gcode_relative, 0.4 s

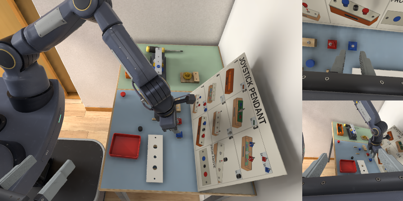R 330 -192 1121, 32 89 -32, 90 -18 40, 110. L 631 34 883, 37 0 -93, 1 -100 0, 30. Base. Camera 543 -302 1524, -1 57 -82, 100 4 1

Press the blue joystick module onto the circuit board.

T2 G91 G1 X1.2 Y0.3 Z-4.7
